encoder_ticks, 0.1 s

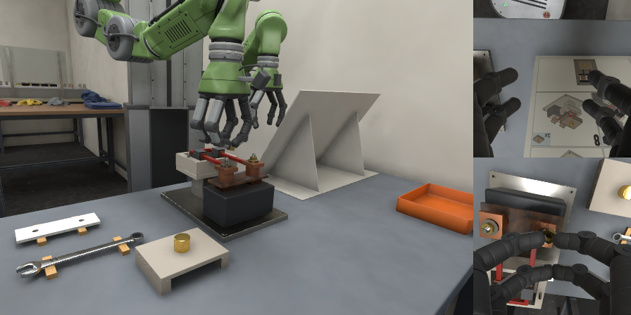R joints -21 -13 70 50 129 135 -143, 475 -42 157, 0 0 -100, 41 -91 0, 7, tips 19 -14 133, 18 9 131, -18 6 130, -18 -6 130. L joints -2 -54 48 123 110 160 33, 249 190 168, 0 -1 -100, -20 98 0, 72, tips 18 44 146, 18 -44 147, -18 -44 147, -18 44 147. Torso joints 816. Base. Camera 948 -262 271, -86 45 -25, 46 89 5
1804,1899,2843,2614,3520,3588,419,7,19,-14,133,18,9,131,-18,6,130,-18,-6,130,2023,1431,2592,3452,3296,3870,2426,72,18,44,146,18,-44,147,-18,-44,147,-18,44,147,816,0,0,2048

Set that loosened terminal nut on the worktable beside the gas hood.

1821,2012,2737,2609,3517,3593,709,0,19,-6,128,18,0,126,-18,-2,126,-18,2,126,2023,1431,2593,3452,3295,3870,2425,73,18,44,147,18,-44,146,-18,-44,146,-18,44,146,816,0,0,2048
